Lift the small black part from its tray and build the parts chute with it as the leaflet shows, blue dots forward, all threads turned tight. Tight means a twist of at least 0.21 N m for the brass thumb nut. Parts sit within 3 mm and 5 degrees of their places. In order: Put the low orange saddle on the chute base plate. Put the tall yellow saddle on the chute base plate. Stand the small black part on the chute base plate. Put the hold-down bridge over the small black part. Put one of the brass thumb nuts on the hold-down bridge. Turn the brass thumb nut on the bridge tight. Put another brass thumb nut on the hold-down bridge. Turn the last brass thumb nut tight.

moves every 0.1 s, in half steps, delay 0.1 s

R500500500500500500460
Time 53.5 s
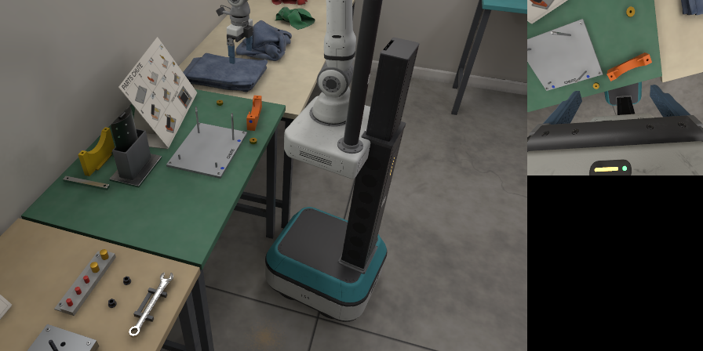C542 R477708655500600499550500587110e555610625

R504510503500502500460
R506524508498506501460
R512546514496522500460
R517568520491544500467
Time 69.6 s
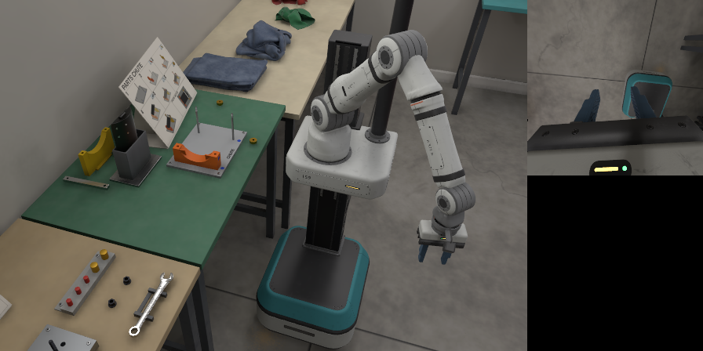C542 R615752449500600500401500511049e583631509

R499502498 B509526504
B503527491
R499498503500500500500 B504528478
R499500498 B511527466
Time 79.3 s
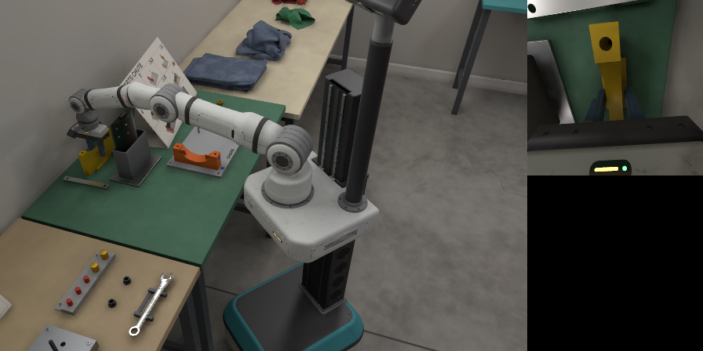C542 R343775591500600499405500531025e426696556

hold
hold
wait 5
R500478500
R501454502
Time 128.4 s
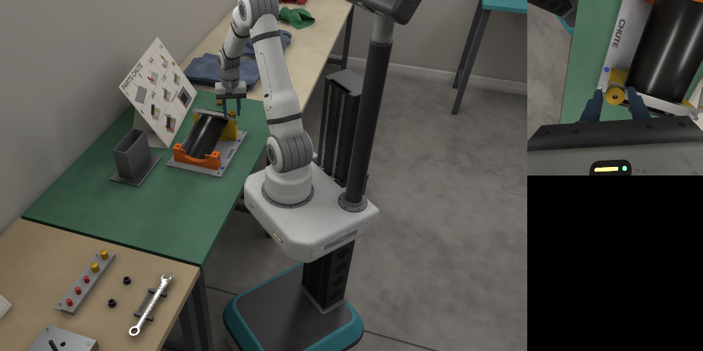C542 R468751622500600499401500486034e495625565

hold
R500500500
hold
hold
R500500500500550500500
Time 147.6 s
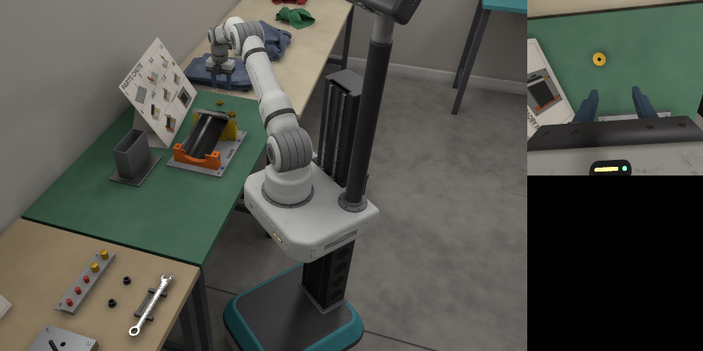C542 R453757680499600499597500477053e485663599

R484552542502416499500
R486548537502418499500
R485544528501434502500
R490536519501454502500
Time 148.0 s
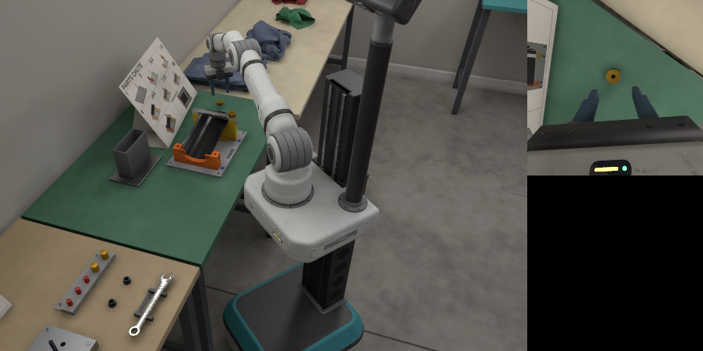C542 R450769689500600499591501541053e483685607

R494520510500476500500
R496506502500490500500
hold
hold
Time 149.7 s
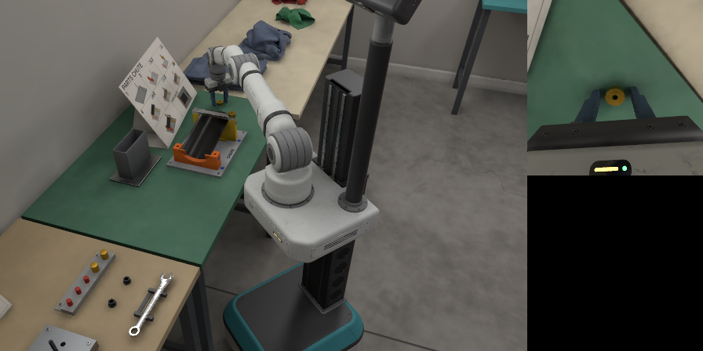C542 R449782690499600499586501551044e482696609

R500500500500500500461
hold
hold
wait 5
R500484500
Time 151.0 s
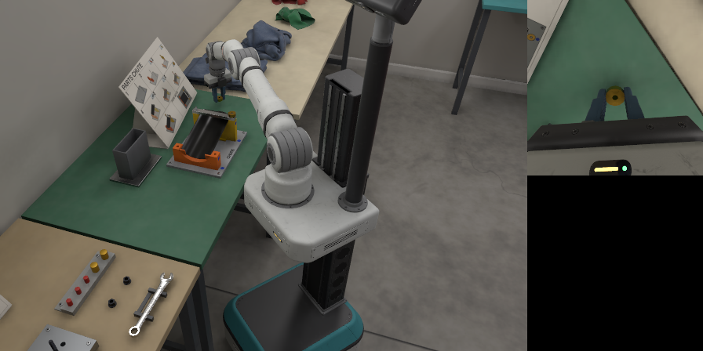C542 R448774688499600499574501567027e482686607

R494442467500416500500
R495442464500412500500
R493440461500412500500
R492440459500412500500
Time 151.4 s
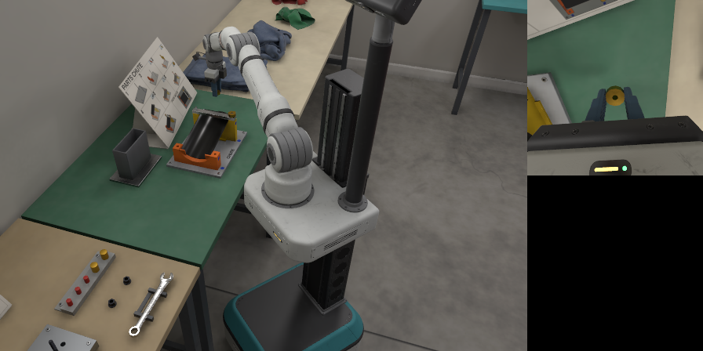C542 R447762680499600499520501598027e482670601

R492440455500412500500
R490446451499412498500
R487448446500412500500
R484456440500412500500
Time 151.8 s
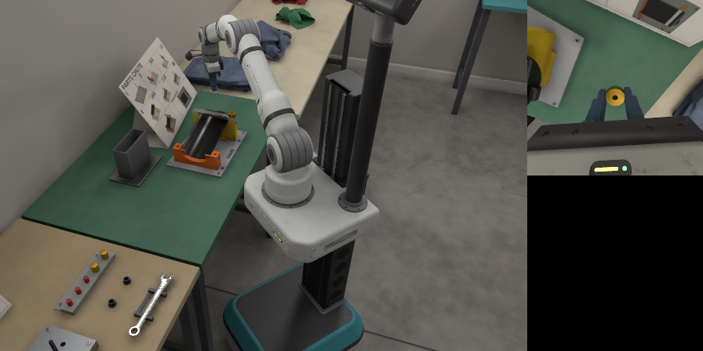C542 R445750670500600499457500590027e482656593

R482462435500412500500
R481470429499412498500
R476478424500412500500
R474486421498412501500
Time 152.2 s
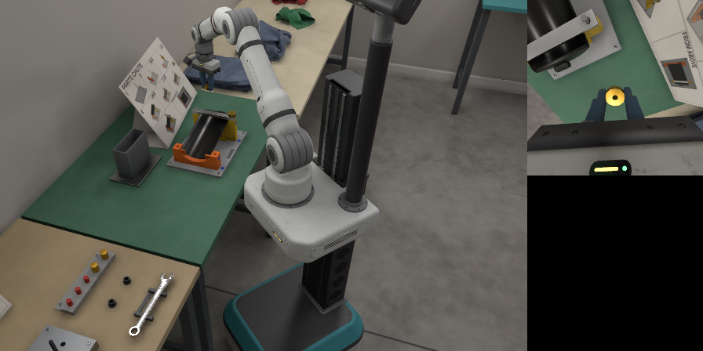C542 R440744655500600500411500546027e481645583

R473494419498412501500
R471502420500414500500
R473506424500418500500
R479512439500436500500
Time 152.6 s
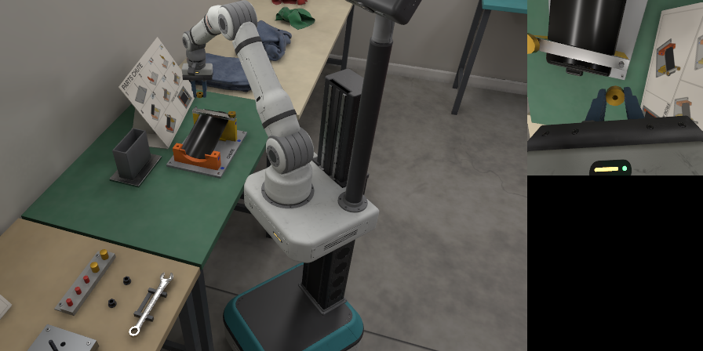C542 R435744641500600500400500493027e479639576

R485514458498458501500
R493510479498480501500
hold
hold
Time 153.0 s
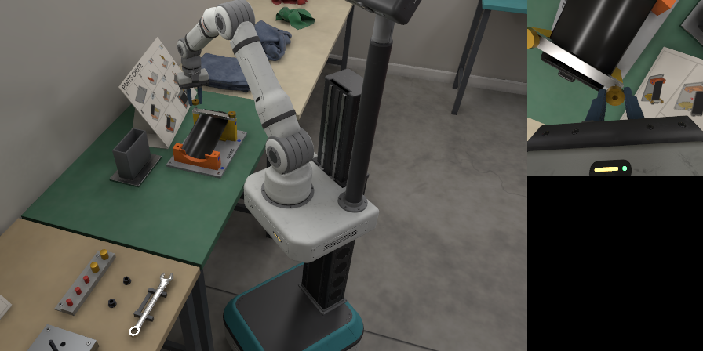C542 R432746633499600499406499466027e478636572

hold
R501506502
R500512500
R500516500
R498516501
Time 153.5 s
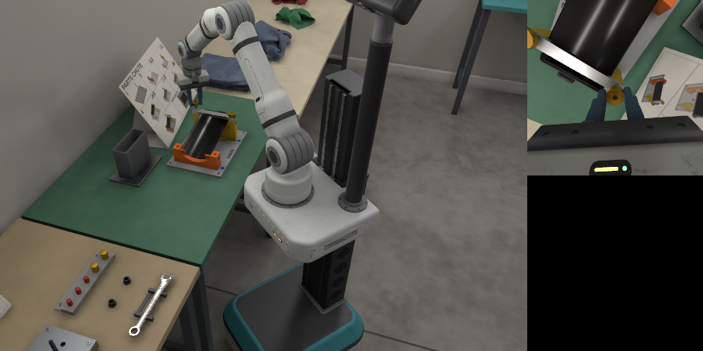C542 R432748633499600499406499467027e477637572

R500516500
R500516500
R500510500
hold
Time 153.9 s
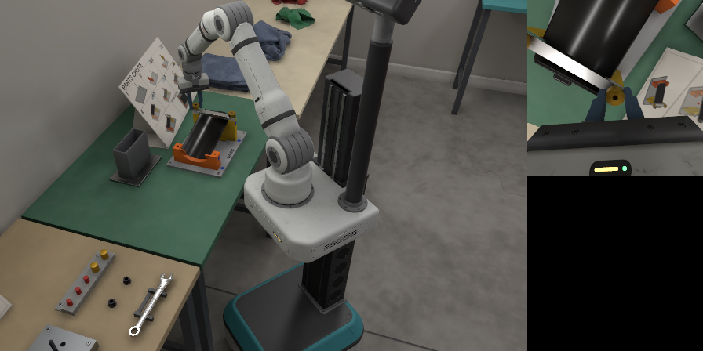C542 R432751633499600499406499467027e477638573

hold
R500504500500550500500
R500504500500600500500
R500504500499622498500
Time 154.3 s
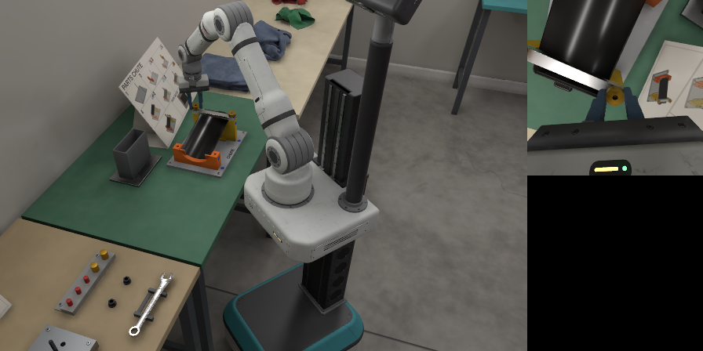C542 R432751633499600499400499501027e477638573

R500504500499624498500
R501504502500624500500
R501504502500624500500
R501504502499624498500
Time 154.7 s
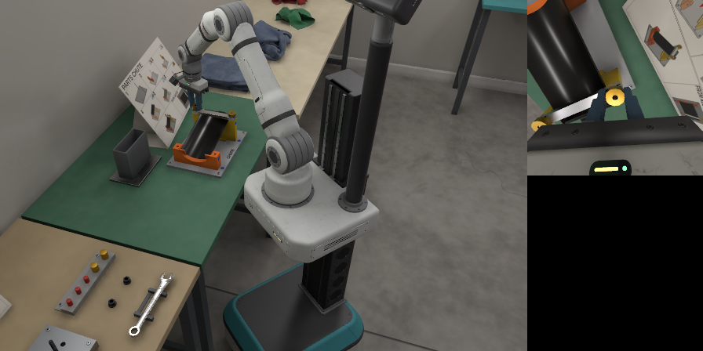C542 R432751633499600499438500578027e477638573

R500504500499624498500
R500504500500624500500
R500504500500626500500
R500504500500626500500
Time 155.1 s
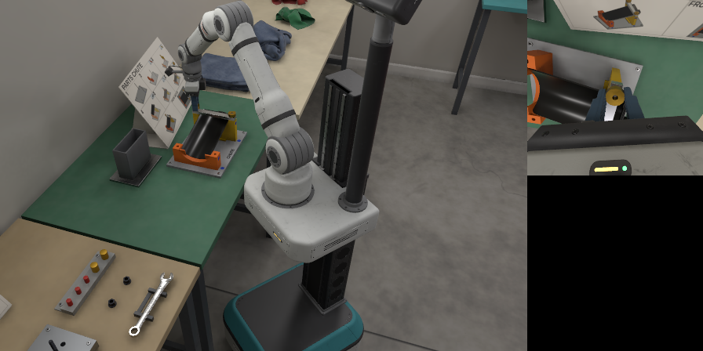C542 R432751633500600500523500597027e476638573

R500504500500624500500
R500504500498624501500
R500504500498624501500
R500504500500624500500
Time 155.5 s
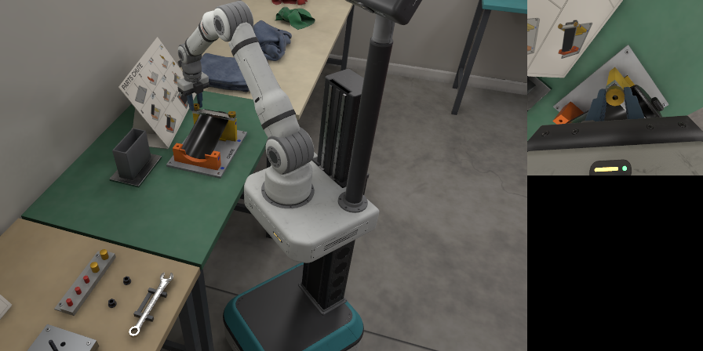C542 R432751633500600499585501553027e476638573

R500504500500624500500
R500504500498626501500
R500504500500626500500
R500504500500624500500
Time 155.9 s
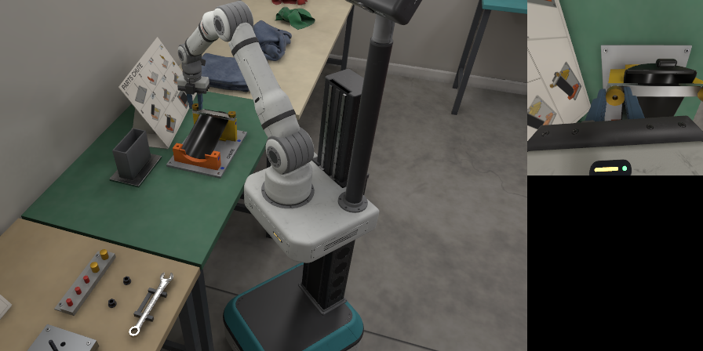C542 R432751633500600500590500456027e476638573

R500504500500624500500
R500504500500624500500
R500504500500624500500
R500504500500624500500
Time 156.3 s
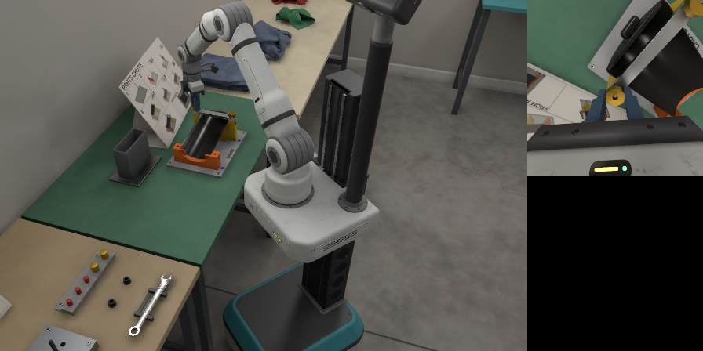C542 R432751633500600499522499402027e476638573

R500504500500616500512
R500504500500576500500
hold
R500500500500506500500
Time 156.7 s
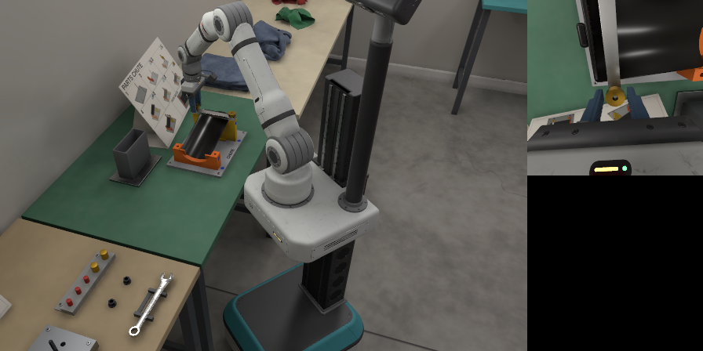C542 R432752633500600499467499406039e476639574

R500498500500492500500
R500498500500450500500
R500500500500404500500
R500500500500382500500
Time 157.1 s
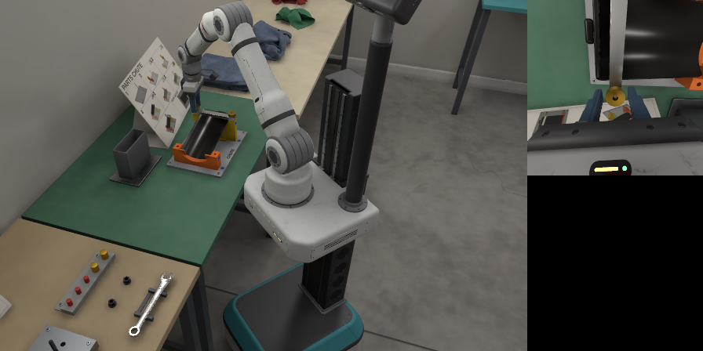C542 R432752633500600499501499400039e476638573

R500500500500378500500
R500498500500378500500
R500498500498378501500
R500498500498376501500
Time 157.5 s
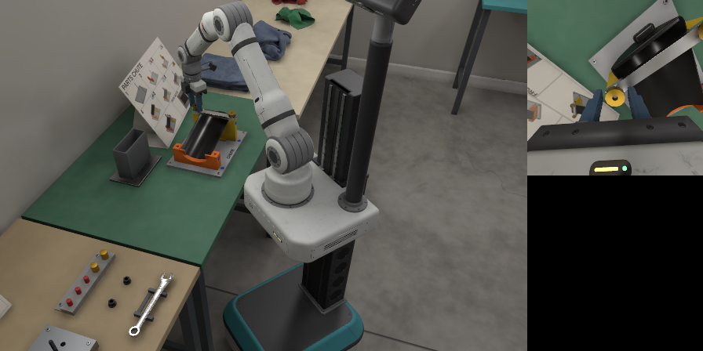C542 R432751633500600499579500438039e476638573

R500500500500376500500
R500500500500378500500
R500500500500378500500
R500500500500376500500
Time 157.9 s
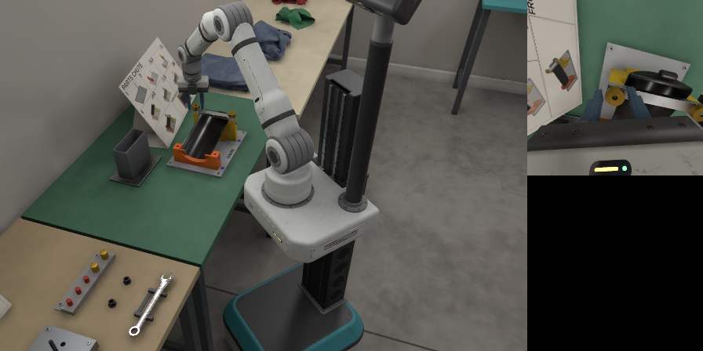C542 R432751633500600499599500512039e476638573

R500500500500376500500
R500498500500378500500
R500498500500378500500
R500498500500378500500
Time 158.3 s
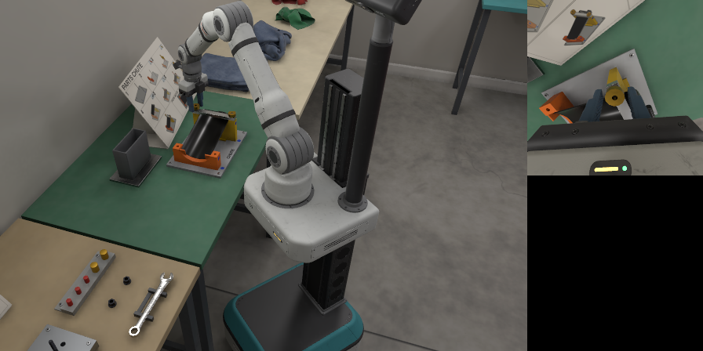C542 R432751633500600499543501590039e476638573

R500500500500376500500
R500500500500376500500
R500500500500378500500
R500500500500378500500
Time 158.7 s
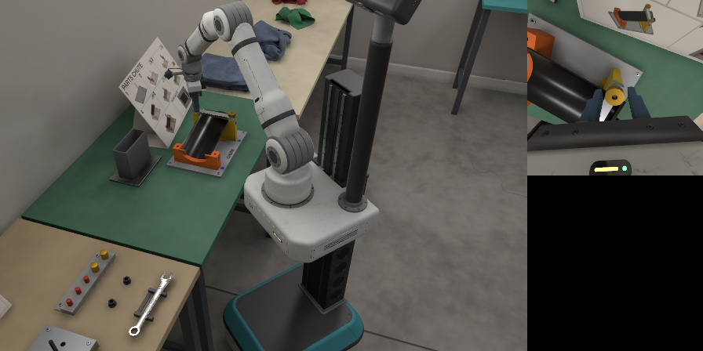C542 R432751633500600499456501590039e476638573

R500498500500376500500
R500498500500376500500
R500498500500378500500
R499500498500378500500
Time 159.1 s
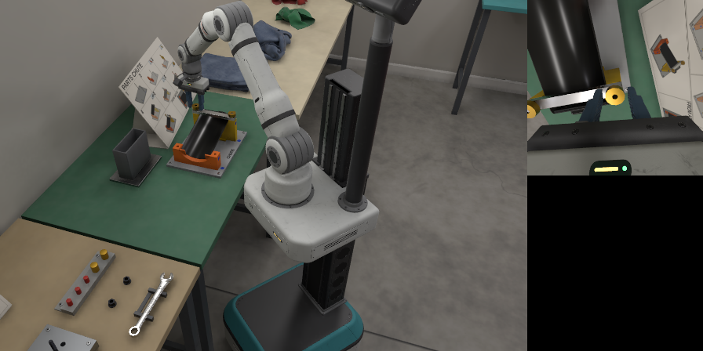C542 R432751633500600499402500521039e476638573

R499500498500386500461
R500500500500426500500
hold
hold
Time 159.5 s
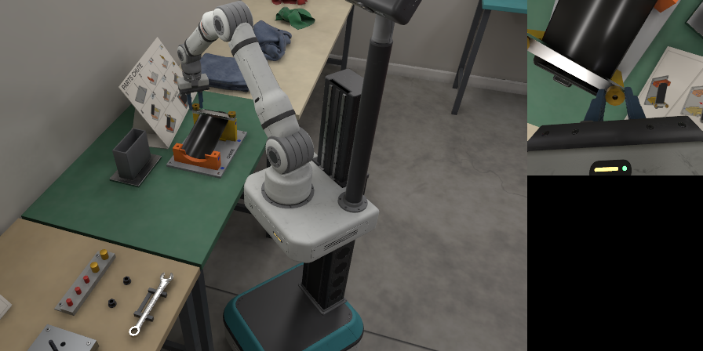C542 R432751633500600499406500467029e476638573

hold
hold
R500500500500550500500
R500500500500600500500
R500500500500620500500
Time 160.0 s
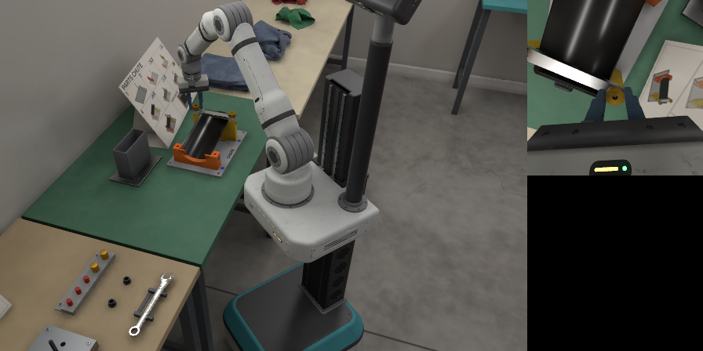C542 R432751633500600499400500491029e476638573

R500500500500622500500
R500500500500624500500
R500500500500624500500
R500500500500622500500
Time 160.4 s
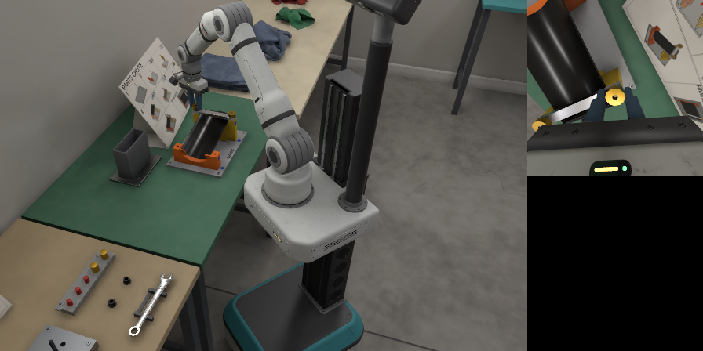C542 R432751633500600499439501579029e476638573

R500500500500622500500
R500500500500624500500
R500500500500624500500
R500500500500622500500
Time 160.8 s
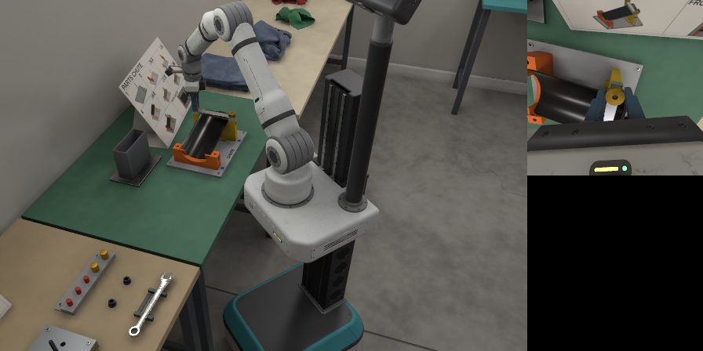C542 R432751633500600499524501597029e476638573

R500500500500622500500
R500500500500624500500
R500500500500624500500
R500500500499622498500
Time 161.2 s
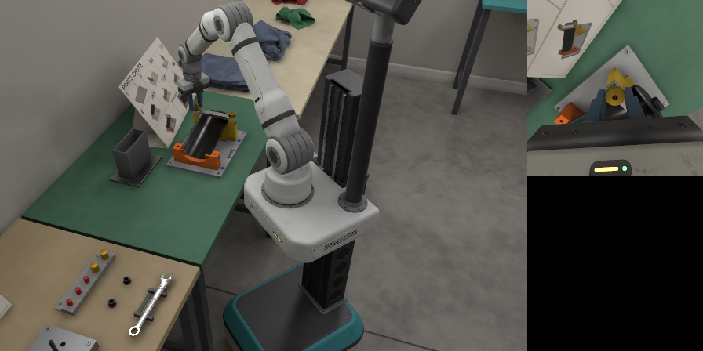C542 R432751633499600499585501552029e477638573

R500500500499622498500
R500500500500624500500
R500500500500624500500
R500500500500624500500
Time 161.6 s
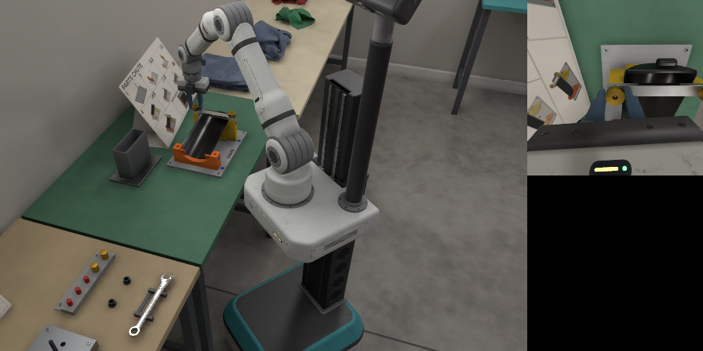C542 R432751633500600499594500466029e476638573

R500500500500622500500
R500500500500622500500
R500500500500624500500
R500500500499624498500
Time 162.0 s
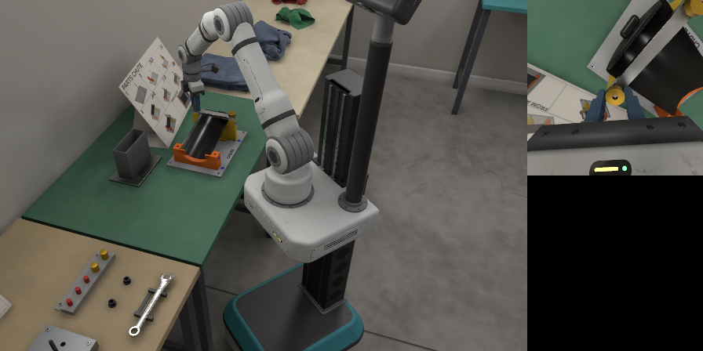C542 R432751633500600499521499402029e477638573

R500500500500614500510
R500500500500574500500
hold
hold
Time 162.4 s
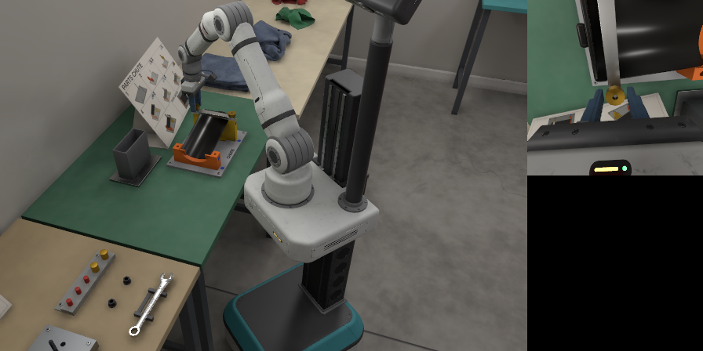C542 R432751633500600499466499406039e476638573

R500500500500492500500
R500500500500450500500
R500500500500404500500
R500500500500382500500
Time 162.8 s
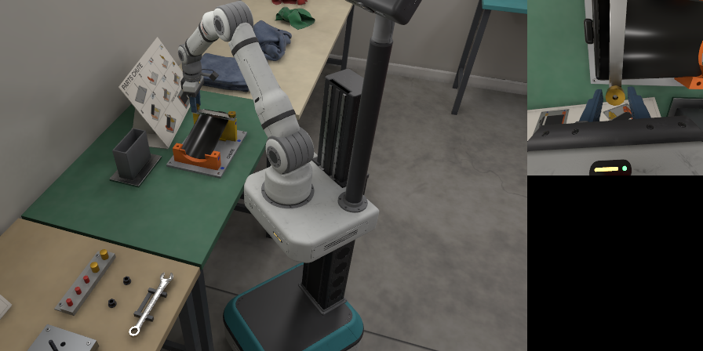C542 R432751633500600499501499400039e476638573

R500500500500378500500
R500500500500376500500
R500500500500376500500
R500498500500378500500
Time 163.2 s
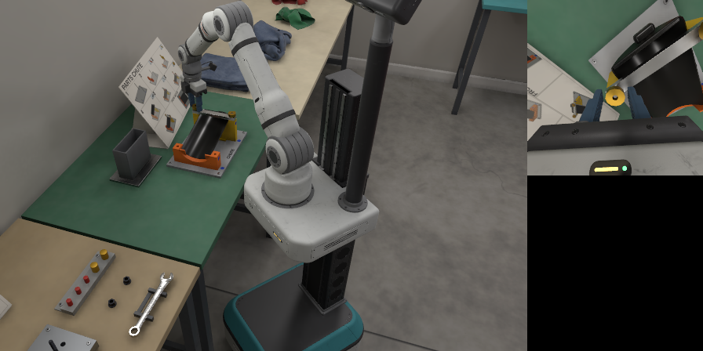C542 R432751633500600499579500438039e476638573

R500498500500378500500
R500500500500376500500
R500500500500376500500
R500500500500378500500
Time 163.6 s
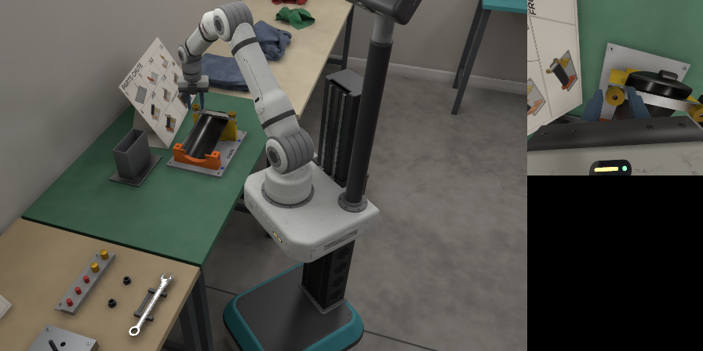C542 R432751633500600499597500523039e476638573

R500500500500378500500
R500500500500376500500
R500500500500376500500
R500500500500378500500
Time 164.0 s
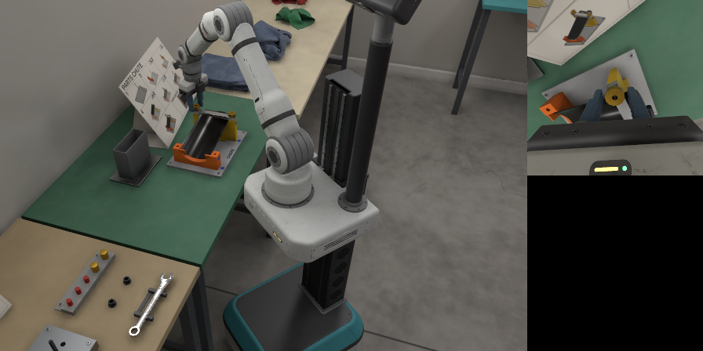C542 R432751633500600499542501591039e476638573

R500500500500378500500
R500500500500378500500
R500498500500376500500
R500498500500376500500
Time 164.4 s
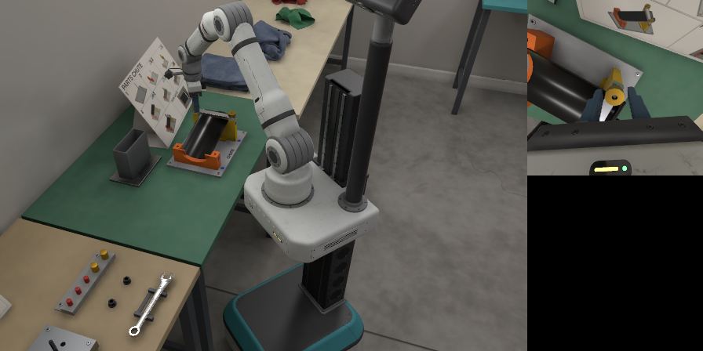C542 R432751633500600499456501590039e476638574

R500500500500378500500
R500500500500378500500
R499500498501376502500
R499500498501376502500
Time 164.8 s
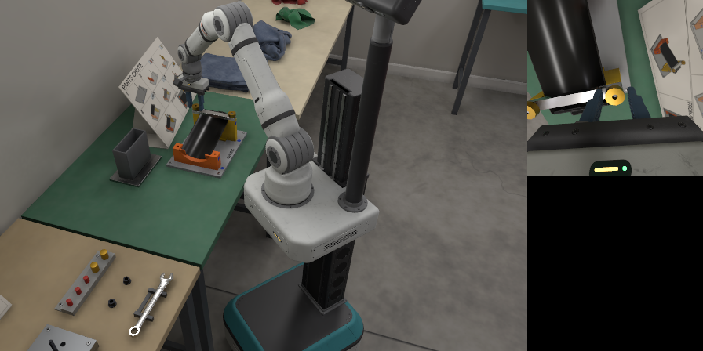C542 R432751633500600499402500521039e476638574

R500500500500386500461
R501500502500428500500
R500500500500472500500
hold
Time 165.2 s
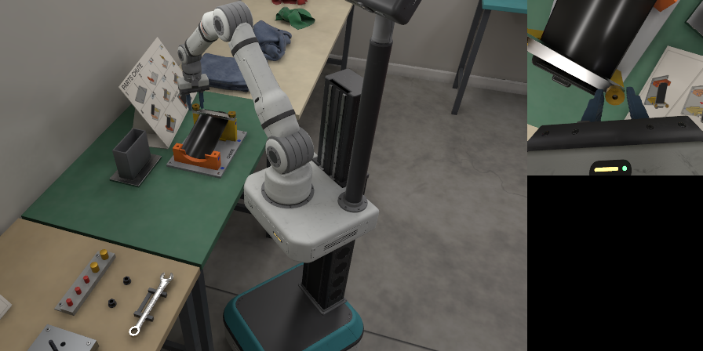C542 R432751633500600499406500467030e476638574

hold
hold
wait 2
R500498500500550500500
R500498500500600500500
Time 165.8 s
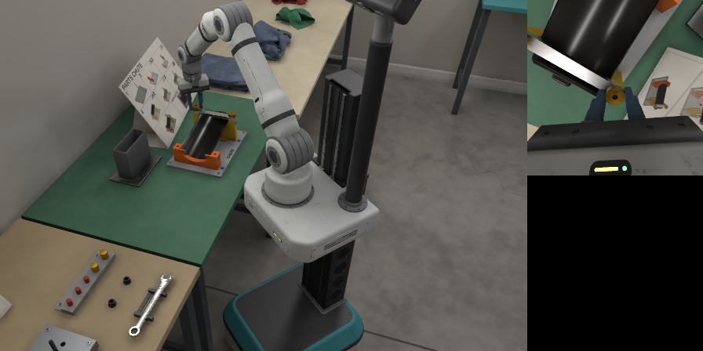C542 R432751633500600499406500467029e476638574

R500498500500622500500
R500498500500622500500
R500498500500622500500
R500498500500624500500
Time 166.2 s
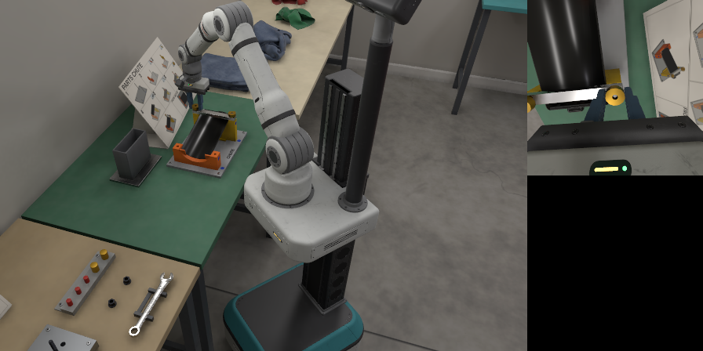C542 R432751633500600499410500544029e476638574

R500498500500624500500
R500498500500622500500
R500498500500622500500
R498498501500624500500
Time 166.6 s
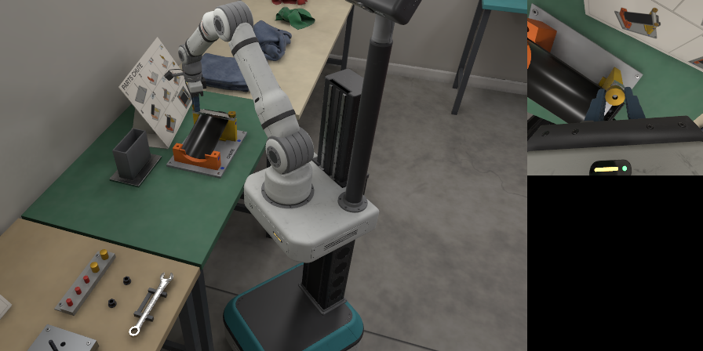C542 R432751633500600499479501598029e476638573

R498498501500624500500
R498498501500624500500
R498498501500622500500
R498498501500622500500
